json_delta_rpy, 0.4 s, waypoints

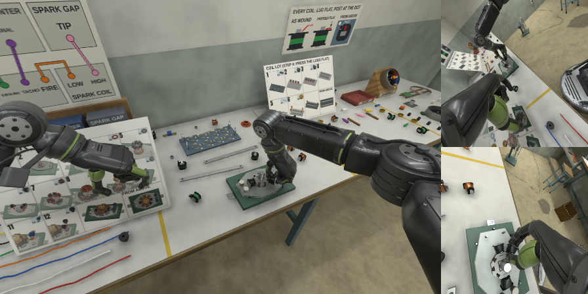R 558 -129 863, 9 24 -97, -26 -93 -26, 20, tips 15 28 124, 24 62 126, 6 63 125, -10 43 56, -22 42 51. L 360 256 1005, -1 0 -100, -36 93 0, 37, tips 15 -11 114, 15 -83 115, 6 -43 74, -10 -40 66, -21 -39 60. Base. Head 6 41. Camera 107 10 1382, 75 7 -66, 10 -100 0

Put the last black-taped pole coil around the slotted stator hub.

{"right": {"position": {"x": 0.2, "y": -0.4, "z": -7.0}, "grip": 0.06, "thumb": {"thumb_x": 0.6, "thumb_y": 9.8, "thumb_z": -2.4}, "index": {"index_x": -1.0, "index_y": -6.4, "index_z": -1.5}, "middle": {"middle_x": 0.1, "middle_y": -3.9, "middle_z": -2.1}, "ring": {"ring_x": -0.2, "ring_y": -0.5, "ring_z": -0.5}, "little": {"little_x": 0.4, "little_y": 0.0, "little_z": 0.0}}, "left": {"position": {"x": 0.0, "y": 0.1, "z": -0.1}, "thumb": {"thumb_x": -0.1, "thumb_y": 0.0, "thumb_z": 0.0}, "index": {"index_x": 0.0, "index_y": 0.3, "index_z": 0.0}, "middle": {"middle_x": 0.0, "middle_y": -0.2, "middle_z": -0.3}, "little": {"little_x": 0.2, "little_y": 0.0, "little_z": 0.1}}, "base": {"forward": 0.0, "left": -0.1, "turn_left": 0.0}, "head": {"pan": 0.1, "tilt": 0.0}}
